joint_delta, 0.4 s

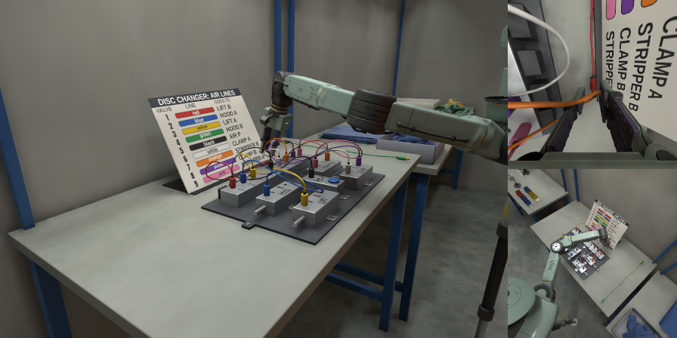R joints -19 104 87 73 85 82 -117, 864 -223 65, 26 -14 -96, 85 -44 29, 24. Torso joints 604. Base. Camera 675 902 362, 20 -93 -31, -98 -21 -2

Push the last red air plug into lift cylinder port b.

R562472532400495522537500 B500500500
